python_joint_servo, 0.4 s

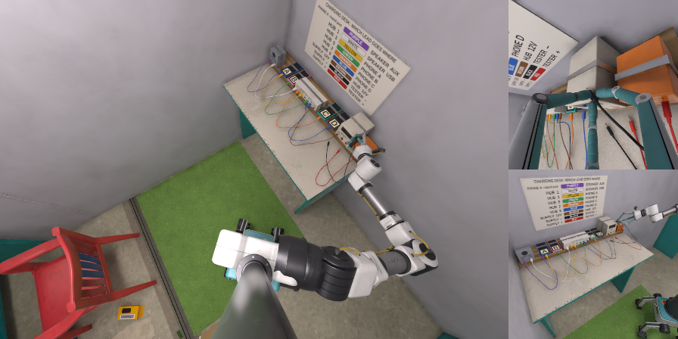R joints 30 63 -56 101 5 -34 -109, 713 -401 158, 86 1 -52, -52 -1 -86, 11, tips 0 -11 199, 12 5 199, -11 5 199. Torso joints 488. Base. Camera 26 -7 1142, 35 10 -93, 24 -97 -1
arm.servo_j([0.528, 1.104, -0.971, 1.756, 0.081, -0.589, -1.910])
arm.gripper.move(0.011)
arm.move_thumb(0.000, -0.011, 0.199)
arm.move_index(0.012, 0.005, 0.199)
arm.move_middle(-0.011, 0.005, 0.199)
torso.move(0.488)
base.move(0.000, 0.000, 0.000)

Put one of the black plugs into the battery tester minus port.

arm.servo_j([0.360, 1.046, -0.815, 1.697, -0.199, -0.492, -1.758])
arm.gripper.move(0.007)
arm.move_thumb(0.000, -0.012, 0.200)
arm.move_index(0.008, 0.004, 0.200)
arm.move_middle(-0.007, 0.004, 0.200)
